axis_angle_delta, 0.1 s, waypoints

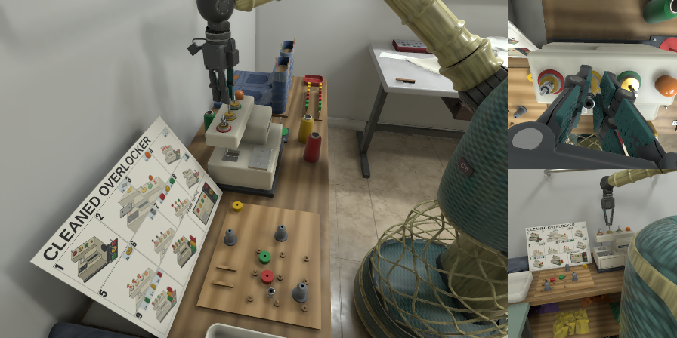R 874 -139 260, 0 0 -100, -40 -91 0, 14. Base. Camera 750 582 617, 4 -75 -66, -100 -5 0

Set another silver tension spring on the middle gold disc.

position: 0.1 0.0 -1.1; gripper: 1.0
base: 0.0 0.0 0.0
